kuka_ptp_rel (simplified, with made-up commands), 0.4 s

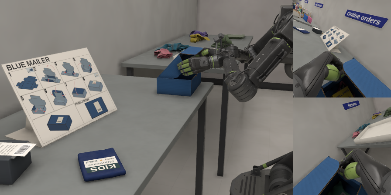R joints 38 31 -67 120 -31 -96 149, 523 -123 148, 89 31 -35, 37 -92 13, 0, tips 17 38 124, 24 52 126, 4 49 124, -12 48 120, -28 49 109. L joints 36 31 -65 121 -33 -95 147, 520 128 150, 89 -30 -35, -37 -92 -14, 0, tips 16 -41 124, 19 -56 126, 4 -53 126, -12 -49 121, -28 -50 109. Torso joints 373. Base. Camera 131 1619 466, 34 -89 -30, -94 -35 -1

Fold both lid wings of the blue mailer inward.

R: GRIP(0.4)
R: SET_thumb({thumb_x -1.1, thumb_y -0.6, thumb_z -0.8})
R: SET_index({index_x 0.8, index_y -0.6, index_z -1.2})
L: PTP_REL {A1 0.05, A2 -0.03, A3 0.06, A4 0.13, A5 0.05, A6 -0.12, A7 -0.14}
L: GRIP(2.9)
L: SET_thumb({thumb_x -0.3, thumb_y 25.5, thumb_z 10.2})
L: SET_index({index_x -0.2, index_y -20.1, index_z 6.6})
L: SET_middle({middle_x -0.4, middle_y -8.7, middle_z 3.6})
L: SET_ring({ring_x -0.1, ring_y -3.9, ring_z 0.2})
L: SET_little({little_x 0.1, little_y -3.2, little_z 0.0})
